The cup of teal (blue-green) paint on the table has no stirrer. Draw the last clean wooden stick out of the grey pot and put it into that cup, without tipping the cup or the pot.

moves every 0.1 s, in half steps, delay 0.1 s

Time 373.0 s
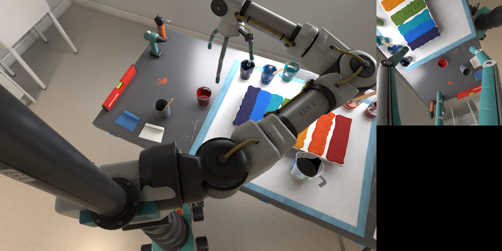C563 R527678407500600500401500488175t500404700i583548700m417548700e587621340

hold
hold
hold
hold
R499500497
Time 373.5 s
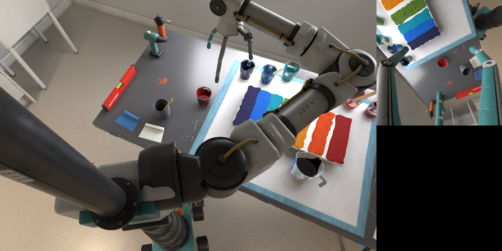C563 R526677408500600500401500487175t500404700i583548700m417548700e587621341

R489510500499500504500t500506500i495497500m505497500
R475524503495500509500t500512500i490494500m510494500
R457544507490500515500t500511500i490494500m510494500
R440562512487502523500t500511500i491495500m509495500
R430576514486502527500t500511500i490495500m510495500
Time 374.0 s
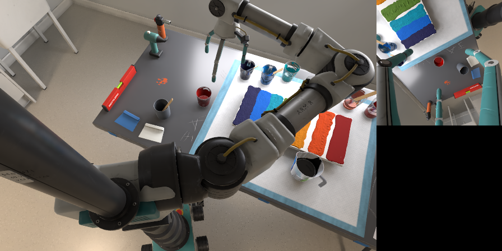C563 R521683408493600496401493488153t500417700i572541700m428541700e586623343

R428580516486502527500t500511500i491495500m509495500
R426580515486502527500t500511500i491495500m509495500
R426580515486502527500t500511500i491494500m509494500
R427578513485502529500t500511500i491494500m509494500e470538529
R429578514486502527500t500511500i490494500m510494500e468538529
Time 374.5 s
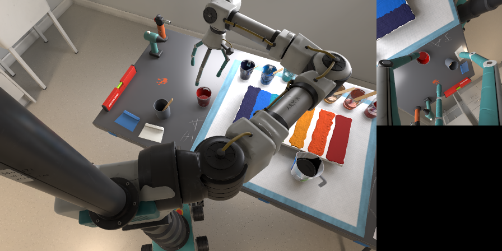C563 R504701412473595484405471491116t500436700i556532700m444532700e580631350

R431576513486502527500t500511500i490495500m510495500
R431578513486502527500t500511500i490495500m510495500
R431576513486502525500t500512500i490494500m510494500
R432576511487502523500t500512500i490494500m510494500
R436572506490502522500t500512500i490494500m510494500
